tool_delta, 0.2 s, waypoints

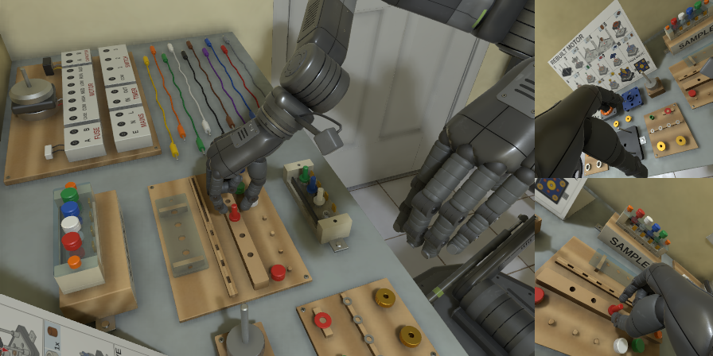R -41 466 451, -7 100 -2, -95 -8 -31, 8, tips 15 30 125, 15 63 126, 7 43 75, -10 41 66, -21 39 59. L 179 277 275, 0 100 0, 86 0 51, 96, tips 15 12 123, 21 -106 124, 4 -106 125, -13 -107 122, -28 -104 102. Camera 517, 1 67 74, 100 -2 0

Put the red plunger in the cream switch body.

R500500500500500500494t500507500i501494500m499500499r500500500l500500501 L500500500500500500500
